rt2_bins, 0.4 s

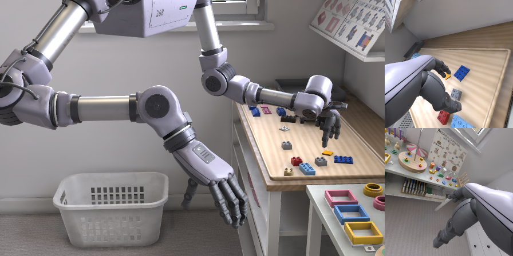R 397 -406 254, 0 0 -100, 100 0 0, 96, tips 15 -12 123, 26 105 124, 5 106 125, -16 106 122, -40 102 103. L 423 440 110, 1 0 -100, -8 -100 0, 76, tips 15 -2 124, 25 -92 125, 5 -93 125, -11 -40 66, -27 -38 59. Base. Camera 772 -1194 732, -44 83 -34, 88 47 -1

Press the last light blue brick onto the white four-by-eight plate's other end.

0 128 128 128 128 128 128 0 128 128 128 128 128 128 128 128 128 128 128 128 128 128 128 114 106 121 127 128 186 54 128 128 128 128 128 128 128 128 128 128 128 128 128 128 128 128 128 128
